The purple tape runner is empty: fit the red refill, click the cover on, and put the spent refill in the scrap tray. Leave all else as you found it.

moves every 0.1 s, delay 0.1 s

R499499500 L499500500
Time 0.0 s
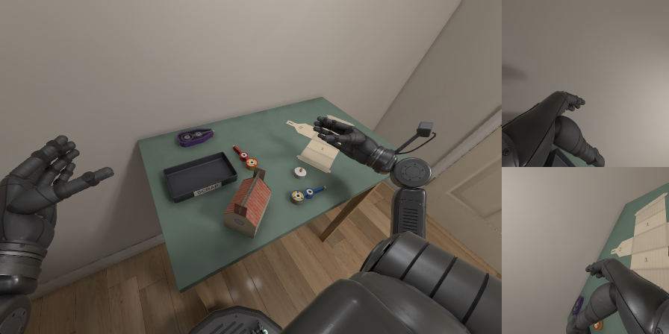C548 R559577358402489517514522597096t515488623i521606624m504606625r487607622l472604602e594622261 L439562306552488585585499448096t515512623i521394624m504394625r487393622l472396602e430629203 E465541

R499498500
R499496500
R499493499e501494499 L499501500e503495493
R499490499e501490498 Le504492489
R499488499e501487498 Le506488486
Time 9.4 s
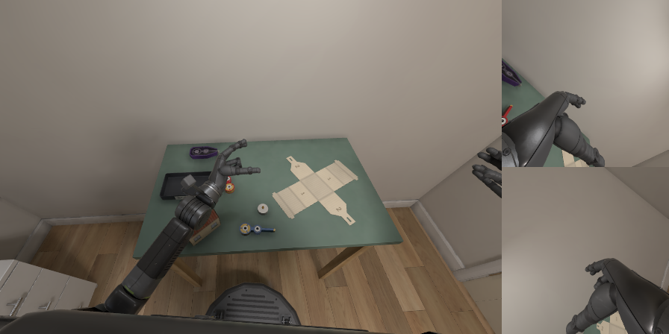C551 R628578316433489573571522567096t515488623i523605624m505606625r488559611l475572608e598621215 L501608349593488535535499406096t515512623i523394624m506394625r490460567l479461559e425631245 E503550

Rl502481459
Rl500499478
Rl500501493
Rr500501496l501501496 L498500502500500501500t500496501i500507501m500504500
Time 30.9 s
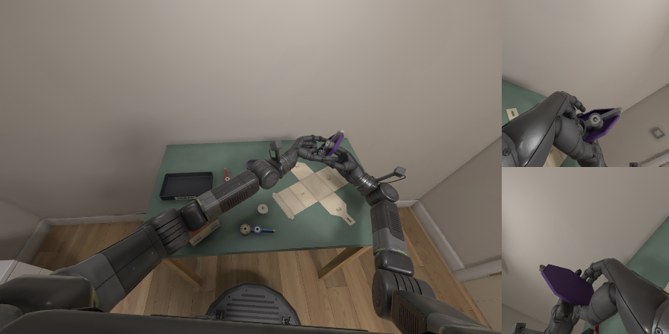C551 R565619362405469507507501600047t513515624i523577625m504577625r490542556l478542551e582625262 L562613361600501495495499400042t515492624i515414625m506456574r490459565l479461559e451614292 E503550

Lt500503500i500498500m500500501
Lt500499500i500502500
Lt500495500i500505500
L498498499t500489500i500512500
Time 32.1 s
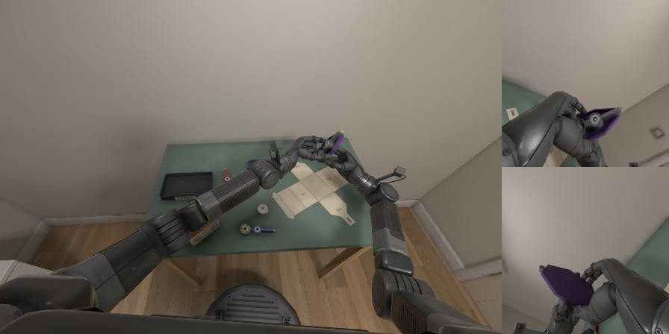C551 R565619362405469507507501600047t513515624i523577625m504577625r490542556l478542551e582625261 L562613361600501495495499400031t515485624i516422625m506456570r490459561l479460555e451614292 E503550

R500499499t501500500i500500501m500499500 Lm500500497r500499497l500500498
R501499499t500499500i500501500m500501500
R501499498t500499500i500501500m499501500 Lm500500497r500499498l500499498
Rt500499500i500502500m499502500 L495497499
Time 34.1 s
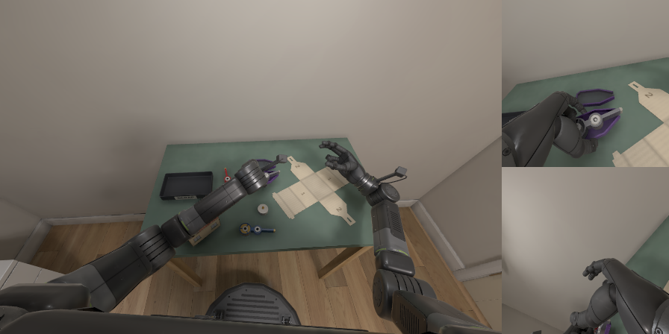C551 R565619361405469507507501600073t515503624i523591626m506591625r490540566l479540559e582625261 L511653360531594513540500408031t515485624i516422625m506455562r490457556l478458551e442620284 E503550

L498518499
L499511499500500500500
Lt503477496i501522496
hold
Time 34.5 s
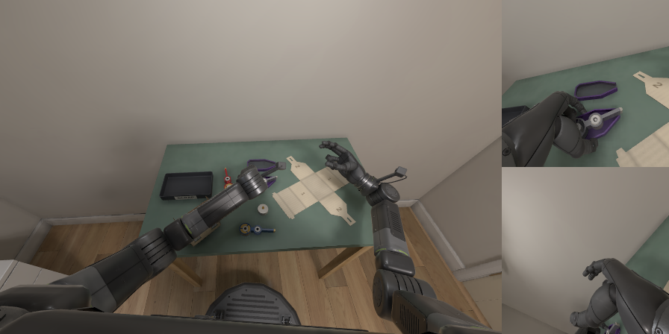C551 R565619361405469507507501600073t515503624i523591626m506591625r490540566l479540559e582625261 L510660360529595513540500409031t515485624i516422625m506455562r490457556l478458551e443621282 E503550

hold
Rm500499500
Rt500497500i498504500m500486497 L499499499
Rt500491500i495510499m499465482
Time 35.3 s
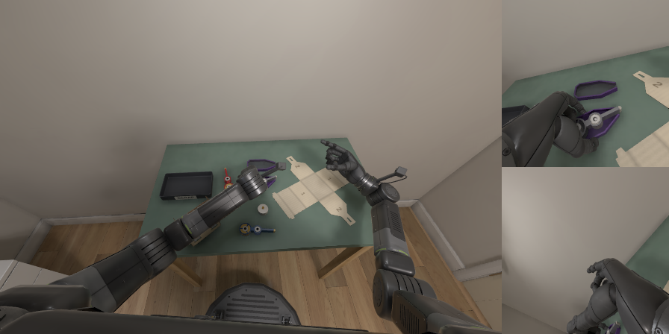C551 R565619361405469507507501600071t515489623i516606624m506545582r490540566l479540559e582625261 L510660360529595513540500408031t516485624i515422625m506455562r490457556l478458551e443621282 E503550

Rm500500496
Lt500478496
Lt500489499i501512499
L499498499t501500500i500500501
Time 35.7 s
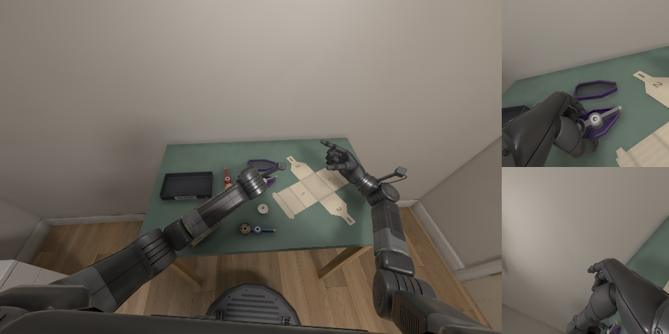C551 R565619361405469507507501600072t515488623i515606624m506544575r490540566l479540559e582625261 L510660360529595513540500408031t516485624i515422625m506455562r490457556l478458551e443621282 E503550

Lt501501500i500499500
L499497499t500501500i500499500
L500495499t500502500i500499499
L500491500t500502500i500498500
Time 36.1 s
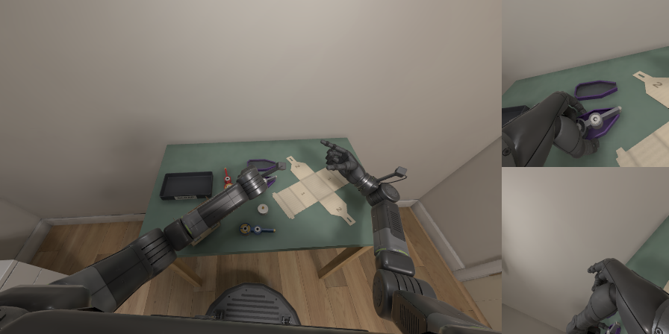C551 R565619361405469507507501600072t515488623i515606624m506544574r490540566l479540559e582625261 L510659360529595513540500409035t516487625i514420626m506455562r490457556l478458551e443621282 E503550

L500489500t499507500i500492500m500501504r500501502l500501503
L499489499t499507500m500501506r500502506
L499492499m500500506r500501505l501502506
Lm500500506l501501503
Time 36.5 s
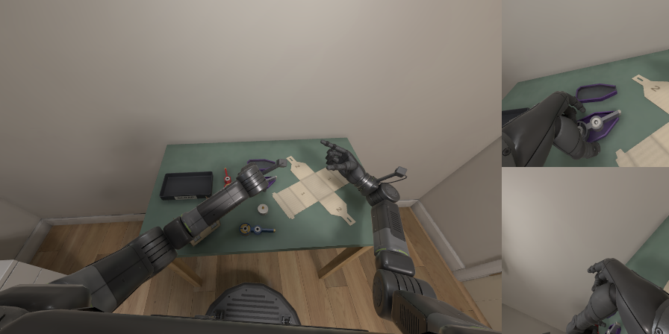C551 R565619361405469507507501600072t515488623i515606624m506544574r490540566l479540559e582625261 L510656360529595513540500408045t516494625i514412626m506456567r490459560l478459554e443621283 E503550

Lm500500506r500500502l500500503
L499499499r500500502l500500502
Lr500500502
L499498499t500498500i501501500m500500501r500501503l501501502
L498494499501501497500t500492500i501506500e493499500
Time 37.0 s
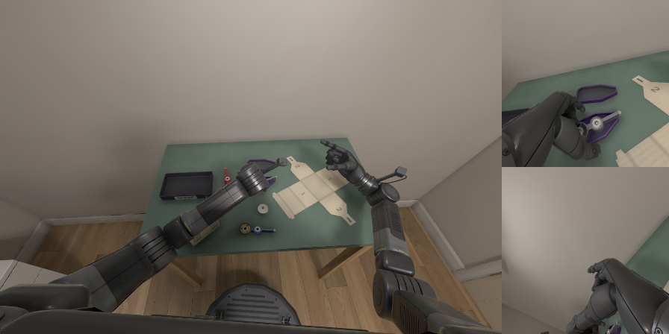C551 R565619361405469507507501600072t515488623i515606624m506544574r490540566l479540559e582625261 L510655360530595513540500408046t515495625i514412626m506456574r490459563l478460558e443621283 E503550

L497490499503501494500t499489500i500510500e487500498
L496489499504502492500t500489500i500511500
L497492498503502493500t500490500i500510500
L498494499t500497499i500505499
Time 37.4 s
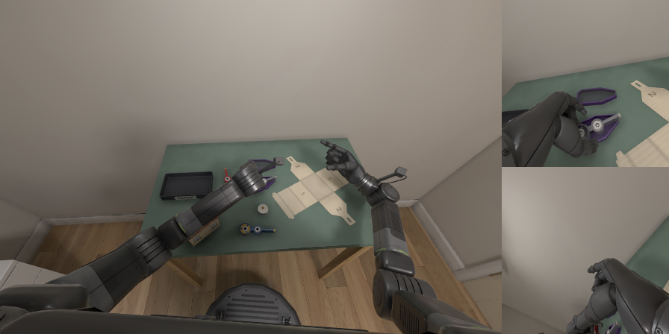C551 R565619361405469507507501600072t515488623i515606624m506544574r490540566l479540559e582625261 L510653360535592515539500408031t515485625i515421626m506456574r490460566l479461559e439621283 E503550

Lt500502500i500503500
Lt500498500
Lt500494499i500507499m500500499
Lt500498500i500501500m500501500
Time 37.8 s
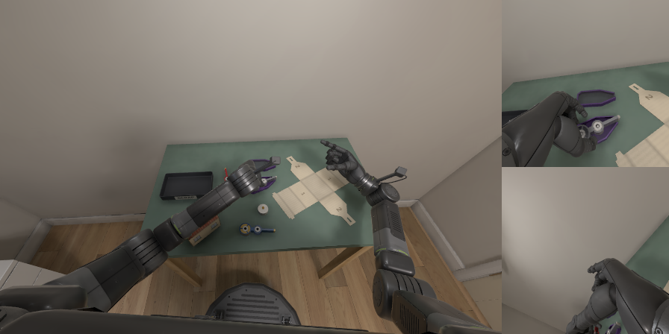C551 R565619361405469507507501600072t515488623i515606624m506544574r490540566l479540559e582625262 L510651360539591516538500407026t515482624i515427626m506456574r490460566l479461559e438621282 E503550

L499501499500499499500t500496500i500505500m500500501
L500506498501498499500m500500501
L500511498501497500500t500496500i500505500
L500514498500497500500t500496500i500505500
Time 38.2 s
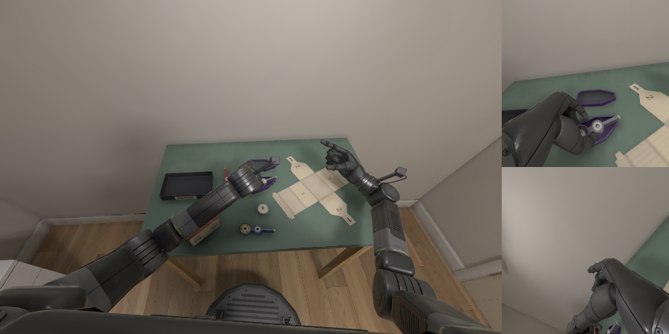C551 R565619361405469507507501600072t515488623i515606624m506544574r490540566l479540559e582625262 L510652360539590517539500408017t515476624i515432626m506457574r490460566l479461559e438622281 E503550

L499513499t500496500i500505500
L499510499t500496500i500505500
L499506499t500496500i501506500
Lt500496500i501506500
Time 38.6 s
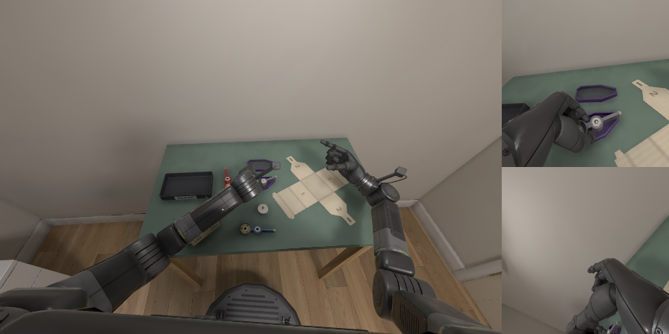C551 R565619361405469507507501600072t515488623i515606624m506544574r490540566l479540559e582625262 L510658360539591517541500409010t515472624i515438626m506457574r490460566l479461559e439623280 E503550

Lt500496500i501506500
Lt500496500i500501500
Lt500496499i501506498m500500499
Lt500492497i501510496m500500497r500500497l501500498
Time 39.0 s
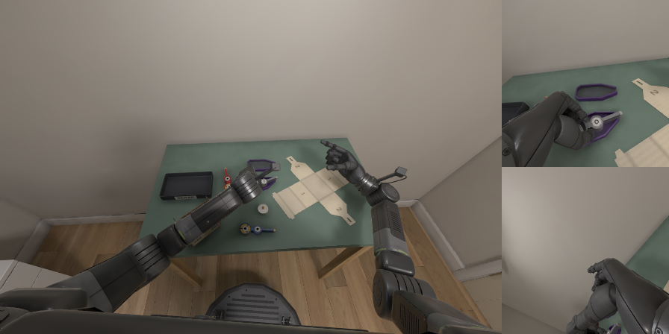C551 R565619361405469507507501600072t515488623i515606624m506544574r490540566l479540559e582625262 L510658360539591518541500409004t516469625i516442626m506457574r490460566l479461559e439623279 E503550

Lt500492497i501511496
Lt500492498i501508498m500500497r500500497l501500497
Lt500496499i500504499m500500497r500500497
Li501504499m500500497l500500497
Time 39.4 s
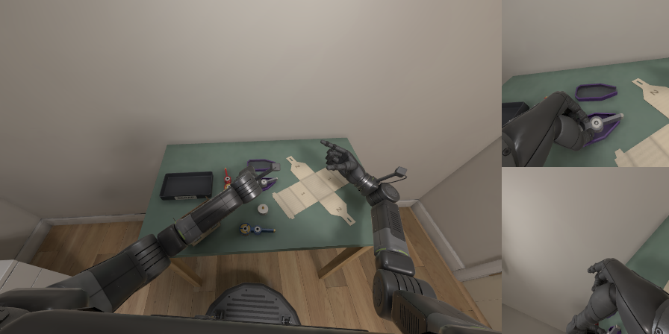C551 R565619361405469507507501600072t515488623i515606624m506544574r490540566l479540559e582625262 L510658360539591518541500409002t515468624i516445625m506456571r490460563l479461557e439623279 E503550

Lm500500497r500499498l500499498
R499499500501500499500t500502501i500497501 L499498500t501495499m500500497
R495499500502498497500t501508501i500492502 L499492500
R490499500503495493500t500512501i500489501 L498483499
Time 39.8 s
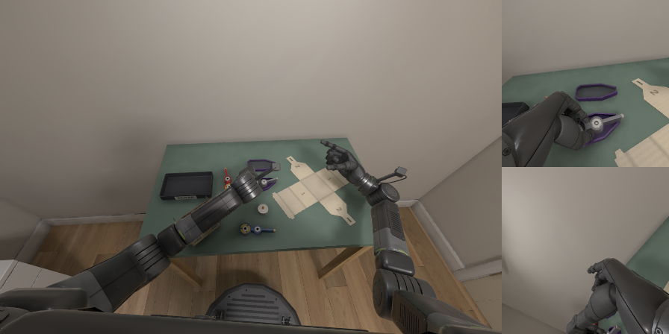C551 R565619362405469507507501600070t515489623i515604624m506544574r490540566l479540559e582625262 L510658360539591517541500409003t515468624i517444626m506456567r490459560l479460554e439623279 E503550

R482499500505490487500t500513501i500488501 L494470499502500499500
R476499501507486482500i500488500 L485462498504499499500e485496503
R468500502510483478500i500488500 L469460498507498498500e470497497
R464501502512481476500t500503498i500489500 L454462497510497496500t500494499i500505498r500499499e457498488
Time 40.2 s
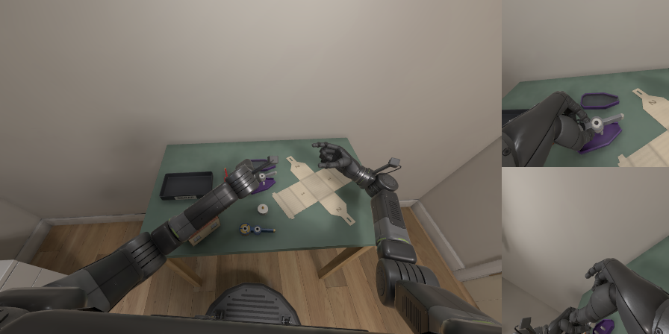C551 R558620361401487491492493599047t515504626i515587626m506544574r490540566l479540559e584622267 L507646360539589521542503409003t515468624i517444626m506456567r490459560l479460554e437622280 E503550

R461501502513480474500t500508499i500489500 L442468496513496495500i501506498l500499499e448498477
R460500501514480473500t500510500i500494500 L437472495515496495500t501492498i501508498m500499499r500499498e445495471
R459501501515480473500t500511500i500495500 L436478494515496496500t501491497i501509497m500499498r500499498l500499498e445492466
R458502501517480474500t500510500i500496500 L435481495516496496500t501490497i501510496m500499497r500499498e446489462
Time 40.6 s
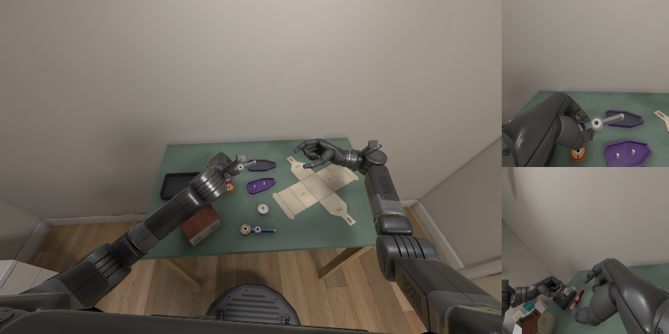C551 R544623361409525466462484591032t515512624i515576626m506544574r490540566l479540559e586614278 L485634359543582538547516413002t515467624i516445626m506456566r490458559l478459553e419621273 E503550

R457503500518480475500t501509499i501487498m500500499r500500499 L434484495516496496500t501489497i502511496r500499498l500499498e449485458
R457505500518480476500t500499500i500498500m500499500r499500500 L435487495516496496500t501490497i501509497e454483457
R456505499520480477500t500501500m500500501r499500500 L439490495515496497500t501491497i501508497m500500499e463483458
R456506498521481478500m500500501r500500501 L446493496514496497500t501493498i501507498e473486461
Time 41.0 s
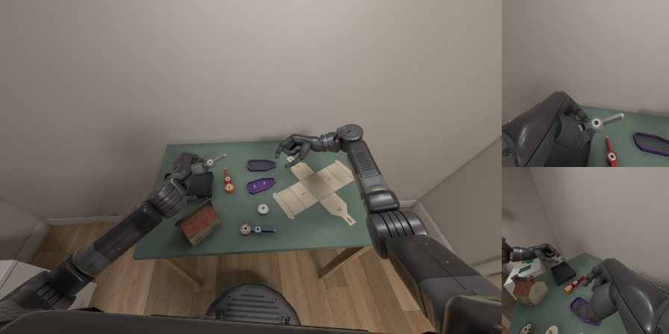C551 R528626361435561455433482572022t515519624i516569625m506543574r490540566l479540559e582606289 L460628358544569557553531421002t515467624i516445626m506455563r490457556l478458551e398615257 E503550

R457507497523481480500 L455495497512497498500t501494499i501506498e483490467
R457509497524480482500 L464497497510497498500t501496499i501504499m500501501r500500501l501501501e490494473
R458511496525480484500 L476497497507498499500t501495499m500501502r500501502l501501502e495498481
R458512496526480486500 L484498498504498500500m500501503
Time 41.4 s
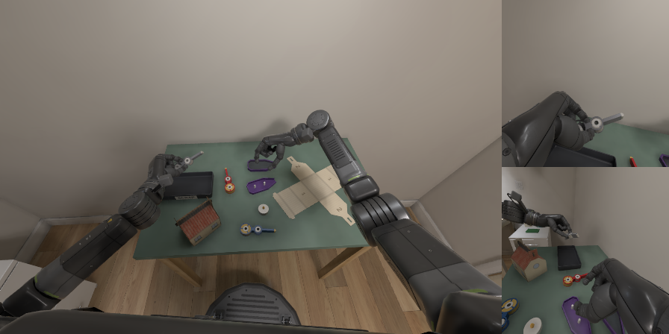C551 R512631361467588465412485545022t515521624i516572626m506544575r490540567l479540559e574602296 L443626357544558568557541429003t515468624i516444626m506456564r490457557l478459552e390611244 E503550

R461515495528480489500 L493498499502499500500
R462515495529480492500
R462518494529479494500r500500499
R463518494528479494500 L501499499
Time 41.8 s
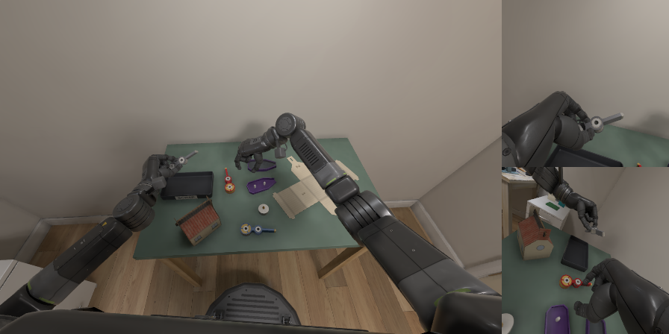C551 R497637361487599495402487514022t515521624i516572626m506544575r490540567l479540559e566602297 L440625357543557570558543430002t516468624i516444626m506456566r490458558l479459553e390610241 E503550

R465518495526480494500
R469518495525482495500
R475519496520486496500
R482519496515489497500
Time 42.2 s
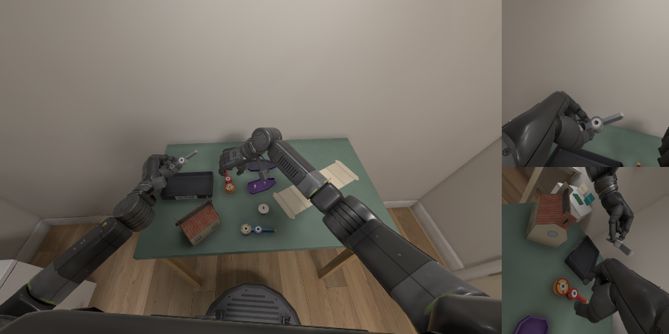C551 R484645360492596527401496484021t515521624i516572626m506544575r490540566l479540559e560605295 L440626357543557570558543430002t516468624i516444626m506456566r490458558l479459553e390610241 E503550

R489517498509494498500
R497514499
R501508499
hold
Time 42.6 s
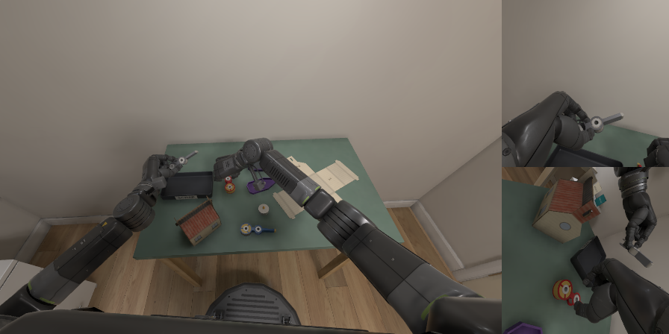C551 R480651360492593536403501477021t515521624i516572626m506544575r490540566l479540559e557607293 L440626357543557570558543430002t516468624i516444626m506456566r490458558l479459553e390610241 E503550

hold
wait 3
R502499500 L502499500
L503499500
R502499500
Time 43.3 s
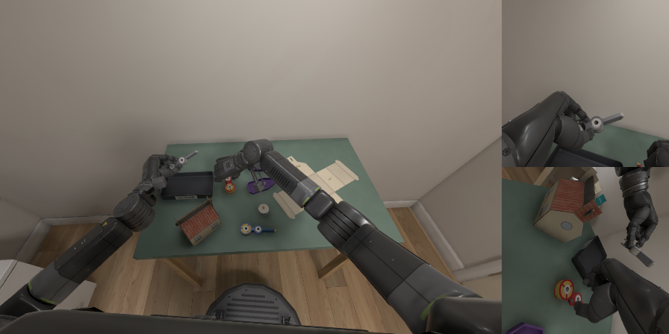C551 R480652360492593536403500477021t515521624i516572626m506544575r490540566l479540559e557607293 L440626357543557570558543430002t516468624i516444626m506456566r490458558l479459553e390611241 E503550

hold
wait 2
R503503501500499500500t500505500i500495500
R504508502
R504513502500499501500i500494500
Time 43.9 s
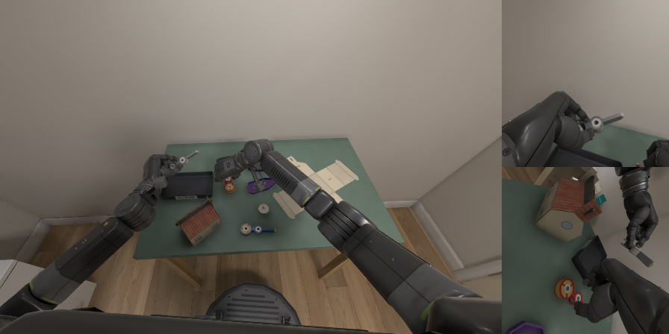C551 R480652360492593536403500477020t515522624i516571626m506544575r490540566l479540559e557607293 L440626357543557570558543430002t516468624i516444626m506456566r490458558l479459553e391611241 E503550

R502514501501499501500t500504500i500494500e501498501
R502512500i500494500e503496503
R502508500t500504500i500494500e503496503
R501504499500500500500t499504500i500494500
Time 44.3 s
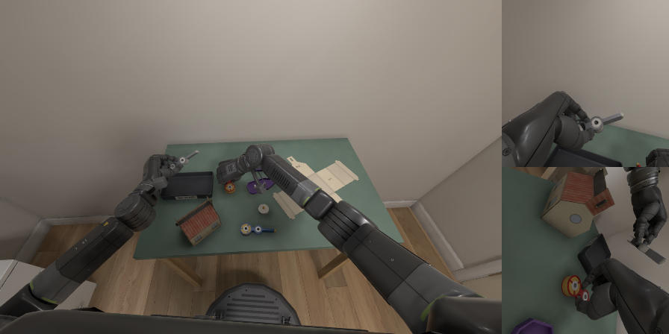C551 R481658361491593537403500475010t515528624i516563626m506543575r490540566l479540559e557607293 L440626358543557570558543430002t516468624i516444626m506456566r490458558l479459553e391611241 E503550

Rt500504500i501494500
Rt500504500i501493500
Rt500504500i501493499
Rt500503499i500495498m500500499
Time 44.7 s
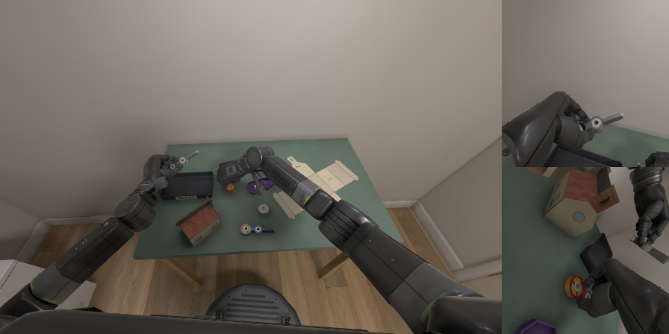C551 R481659361491593537403500475004t515531624i516557627m506543575r490540566l479540559e557607294 L440626357543557570558543430002t516468624i516444626m506456566r490458558l479459553e391611241 E503550

Rt501508497i501492496m500500497r500501498l500500499
Rt501513496i502489495r500500497l500500497
Rt501510497i502491496m500500497r500500497
Rt501506498i501494498m500500497r500500497l501501498
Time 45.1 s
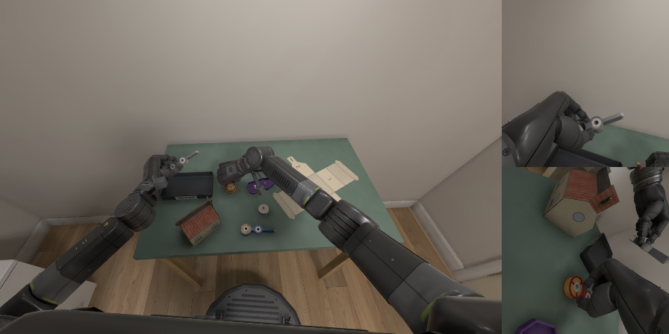C551 R481659361491593537403500475002t515532624i516555625m506544572r490540564l479540558e557607293 L440626357543557570558543430002t516468624i516444626m506456566r490458558l479459553e391611241 E503550

Rt501504499i501496499m500500497r500500497l501501498
Rm500500497l500500498
R501495500t500504499m500500497r500501498l500500498
R501487500i500494498
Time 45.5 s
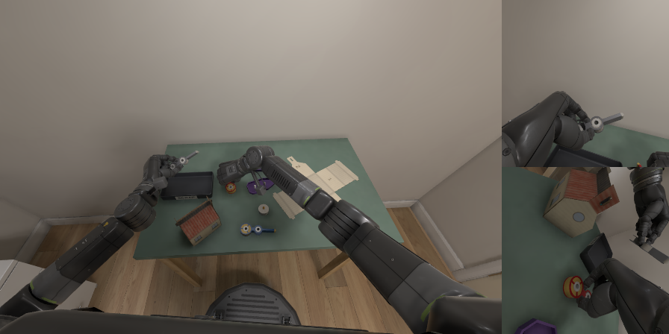C551 R481659361491593537403500475002t515532624i517556626m506544569r490540561l479540555e557607293 L440626357543557570558543430002t516468624i516444626m506456566r490458558l479459553e391611241 E503550

R504478500500504500500
R509470499500512500500
R515471498500521500500
R521477498500529500500
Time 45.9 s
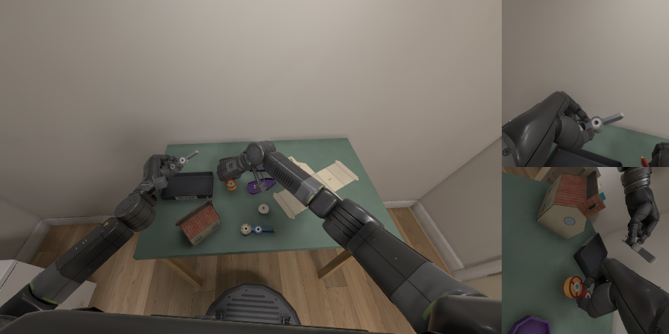C551 R482652361493593537402500482002t515532624i516555626m506544567r490541559l479540554e561606294 L440626357543557570558543430002t516468624i516444626m506456566r490458558l479459553e391611241 E503550

R523487499500533500500t501505499
R524492500500535500500
R524495499500535500500t501507499i501493498
R525497500500535500500t501508498i501492497m500501498r499501498l500501499
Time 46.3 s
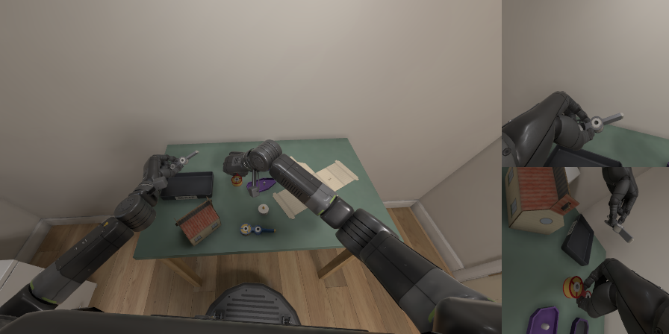C551 R491646361509593537403500523002t515532624i516555626m506544567r490541559l479540554e568611289 L440626358543557570558543430002t516468624i516444626m506456566r490458558l479459553e390611241 E503550

R525498500500536500500t501509498i502491497l500501498
R524500500500536500500t501510497i502490496m500501498r500501498
R523501501500534500500t501511497i502489496m500500498r500501498
R523503501500531500500l500500499
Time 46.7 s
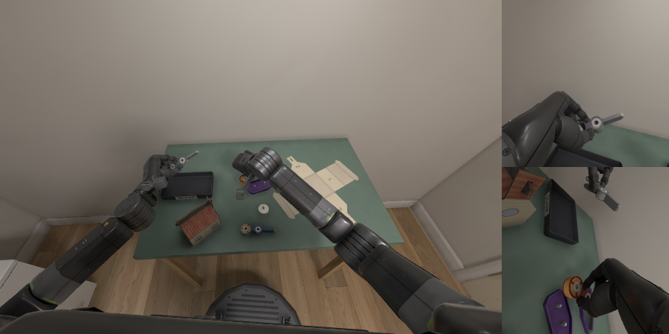C551 R501645361524593528424500565002t515533624i517555625m506545565r490542558l478541552e566616283 L440626358543557570558543430002t516468624i516444626m506456566r490458558l479459553e390611241 E503550

R520506501500527499500
R516511500500521499500m500500499
R510513500500514499500
R505514500500507500500t501509498i501491497
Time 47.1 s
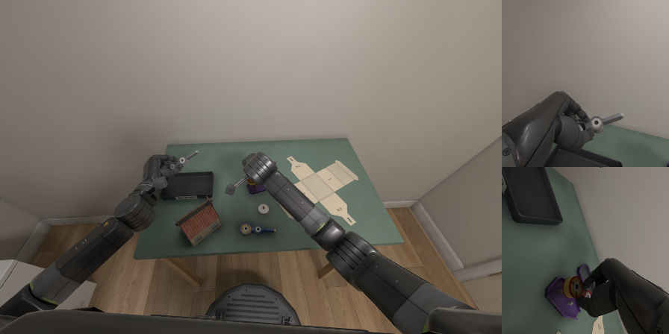C551 R509648361533593517453500588002t515533624i517555625m506545563r490543556l478541551e561619279 L440626358543557570558543430002t516468624i516444626m506456566r490458558l479459553e391611241 E503550

R501510499t501505498i501494498
R501505499t501504499i501495499m500500502r500500501l501500501
Rr500500502l501499502
R501499500i500495498m500499503r500499502
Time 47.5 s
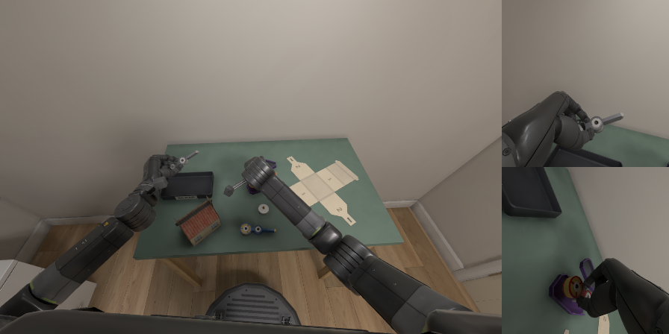C551 R511652361534593515459500591003t515532624i517556626m506545563r490543556l478541551e560620278 L440626358543557570558543430002t516468624i516444626m506456566r490458558l479459553e391611241 E503550

hold
hold
R502500500500502502500
R504501499501505503500
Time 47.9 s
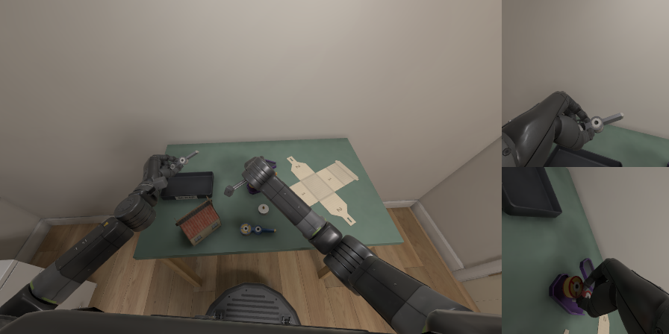C551 R511652361534593515459500591003t516532624i516555625m506544566r490542558l479540553e560620278 L440626358543557570558543430002t516468624i516444626m506456566r490458558l479459553e391611241 E503550

R505504499501506504500
R504507499501505503500
R503509499
R502509499500501501500
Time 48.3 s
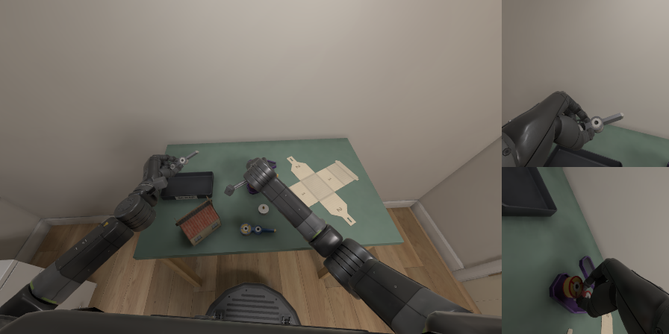C551 R512654361531594514465498594003t516532624i516555625m506544566r490542558l479540553e560621276 L440626358543557570558543430002t516468624i516444626m506456566r490458558l479459553e391611241 E503550

R501508500
R501508500
hold
hold
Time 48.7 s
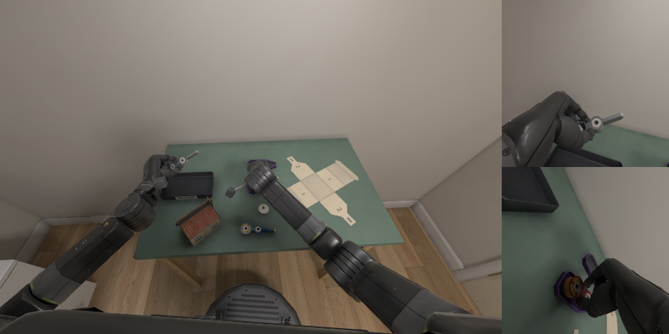C551 R512657361531594514466497594003t516532624i516555625m506544566r490542558l479540553e560622275 L440626358543557570558543430002t516468624i516444626m506456566r490458558l479459553e391611241 E503550

hold
Rt500504499i501497499r500500501l500500501
Rt500501500i500499500r500500501l500500501
R501498500t500499500i500501500r500500499l500500499
R501496500t500498500r500500499l500500499
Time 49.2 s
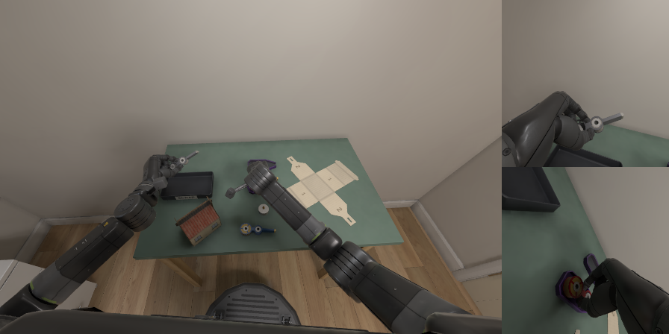C551 R512658361530594514466497594003t516532624i516556626m506544566r490542559l478540554e560622275 L440626358543557570558543430002t516468624i516444626m506456566r490458558l479459553e391611241 E503550

R501489500t500498500i500502500
R501482502500501501500t500498500i499503500
R502476516498505507500t500495500i499507500m500500501r500500501l501500501
R502475532495510514500t500496500i499508500m500500502r500500503l501499504
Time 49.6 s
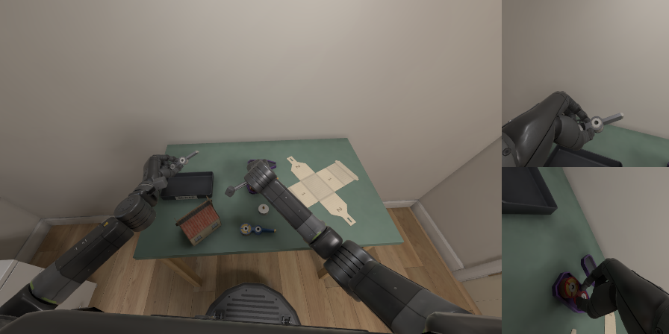C551 R512654361530594514466497594006t515529624i516558626m506544566r490541558l478540553e560622276 L440626358543557570558543430002t516468624i516444626m506456566r490458558l479459553e391611241 E503550

R503482546493514520500t500499500m500500502r500500504e490476533
R502494550493516523500m500500502r500500504l500499504e498470537
R504502546495515521500m500500502l500500502e502471532 Lt502495499i500505498m500500501r500500501l500500501
R504506537497512518500i500501500m500500502r500500502l500500502e501476524
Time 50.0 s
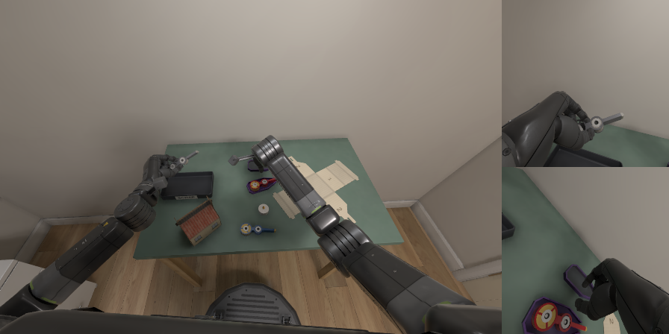C551 R511648376509600503482499598013t515526624i515565626m507544569r490541563l479539557e557613287 L440626357543557570558543430002t516468624i516444626m506456566r490458558l479459553e391611241 E503550

R503509522499507511500m500500502r500500502e500485514
R502511509500504505500m500500502e501493507
R501508501m500500502r500499501
Rm500500502r500499501
